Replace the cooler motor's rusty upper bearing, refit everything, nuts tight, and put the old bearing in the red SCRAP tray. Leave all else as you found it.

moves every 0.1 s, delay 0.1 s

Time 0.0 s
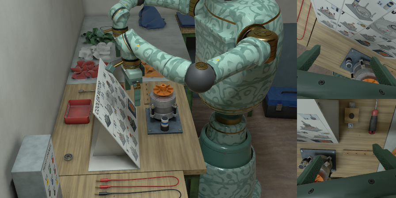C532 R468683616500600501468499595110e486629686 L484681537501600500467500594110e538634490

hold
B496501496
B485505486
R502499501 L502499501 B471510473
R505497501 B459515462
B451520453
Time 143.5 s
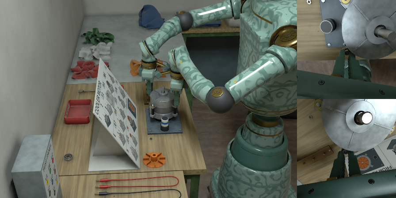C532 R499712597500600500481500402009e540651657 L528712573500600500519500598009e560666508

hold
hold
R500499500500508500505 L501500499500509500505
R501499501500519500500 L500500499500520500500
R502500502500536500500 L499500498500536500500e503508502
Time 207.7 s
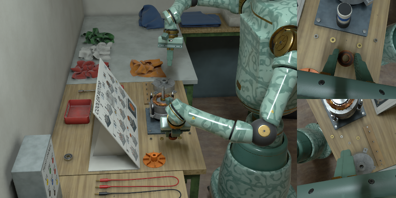C532 R523693626497597478401500515000e554637706 L523730539498586551600499506034e593687490

R507500516512503498500 L500517500
R506499514511503498500 L500510500
R505499511508502498500 L500506500
R503500508506502498500 L500504500
R502500506504501499500 L500503501
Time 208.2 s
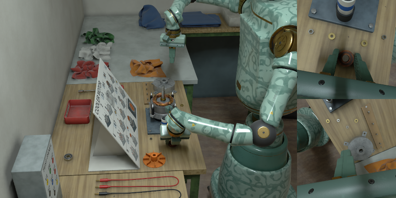C532 R526693634499600497402500520000e552631704 L523737539497586550600500506034e595690493

R501499503502500500500
hold
hold
R500500499
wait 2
R500501499
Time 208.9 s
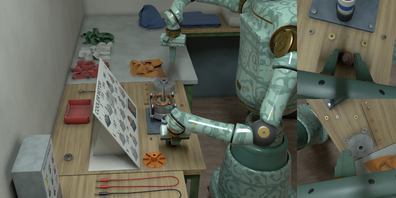C532 R526692635500600500402500521000e551630703 L523737539497586550600500506034e595690494

hold
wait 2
L500500500500500500500
hold
hold
R500499500
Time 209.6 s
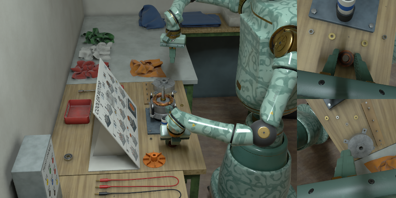C532 R526693635500600500402500521000e551630703 L523737539497586550600500506034e595690493

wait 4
L500500500500500500514
hold
hold
L501499500
L501497500
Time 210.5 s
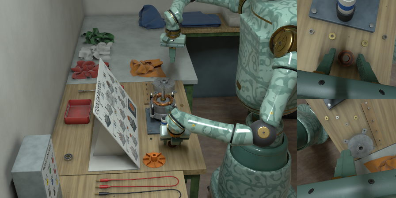C532 R526693635500600500402500521000e551630703 L523738539497586550600500506048e595690494

L501492500
L501485501
L501475500
L501466500
L501458500
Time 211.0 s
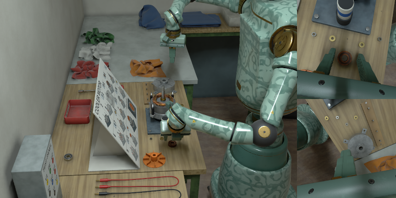C532 R526693635500600500402500521000e551630703 L523731539496586550600500507048e594688491

L501452500500500499500
L502449499500499499500
L503450497499497499500e492477485
L506452493499492499500e498477483
L510454487498486499500
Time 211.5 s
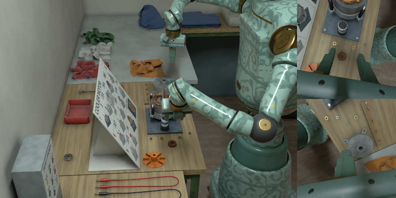C532 R526693635500600500402500521000e551630703 L524707538496587549600500508048e590676482

L515460480496479499500
L520467474495473498500
L523476470495470496500
L524485468495468496500
L524492467495467495500
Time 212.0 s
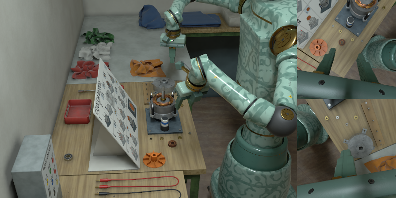C532 R526693635500600500402500521000e551630703 L532684526479591536587500550048e599658468

L525496467496467494500
L525499467496467494500
L526500468497468493500
L527501468498467493500
L527501468498467492500
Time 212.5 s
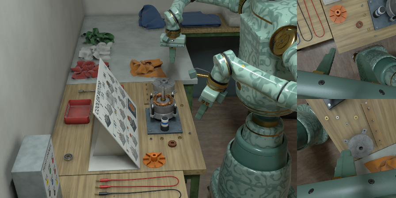C532 R526693635500600500402500521000e551630703 L546682508474596511540500592048e619636459

L527500469499468492500
L527500469500467492500
L528501470501467493500
L528500470502467493500
L528500470503468493500
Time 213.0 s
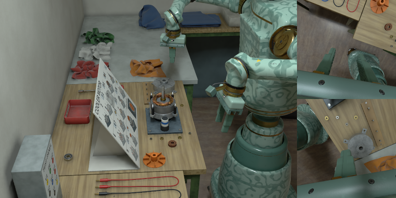C532 R526693635500600500402500521000e551630703 L561683491485599496476500597048e633612462

L527500472504469493500
L524500475504471494500
L521500479503475495500
L517500483502481497500
L512500488502486498500e507496504
